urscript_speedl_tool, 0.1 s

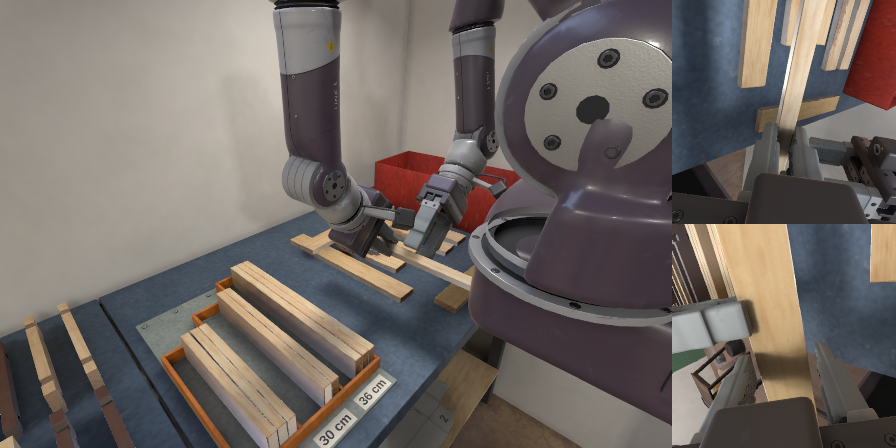R 141 304 515, -50 71 -49, 50 70 51, 54. L 82 296 519, 50 71 50, 50 -71 50, 13. Base. Camera 456, -1 44 90, 100 2 0

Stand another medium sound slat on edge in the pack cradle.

speedl(in_tool([0.071, 0.066, -0.093, -0.22, -0.38, -0.37]), a=5) # right
rq_move(107) # right
speedl(in_tool([0.046, -0.080, -0.090, 0.36, -0.01, 0.00]), a=5) # left
rq_move(254) # left
set_base([0.000, 0.000, 0.00])
